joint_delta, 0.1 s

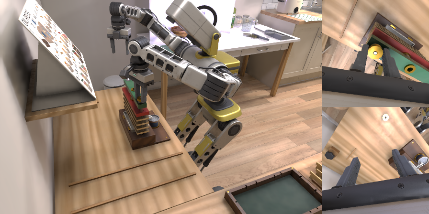R joints 134 42 -105 88 -58 106 -9, 421 -220 1098, 0 0 -100, -83 56 0, 67. L joints 120 39 -93 89 -67 106 -108, 443 184 1052, 0 0 -100, 33 -94 0, 29. Torso joints 301. Base. Camera 673 941 1539, -32 -76 -56, -93 38 2

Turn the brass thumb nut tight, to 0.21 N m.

R500499500498500501500500 L499501501501499499220492 T499 B500500500
